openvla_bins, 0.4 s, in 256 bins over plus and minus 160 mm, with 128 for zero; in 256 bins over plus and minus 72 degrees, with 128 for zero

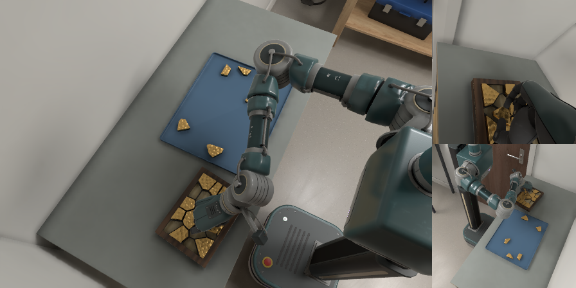R -14 223 832, 0 42 91, -95 28 -13, 11, tips 18 29 107, 18 64 108, 6 45 63, -10 43 56, -22 42 51. Base. Camera 1759, 0 -42 -91

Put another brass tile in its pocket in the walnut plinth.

127 136 127 128 130 131 0 128 128 128 128 128 128 128 128 128 128 128 128 128 128 128 128 128 128
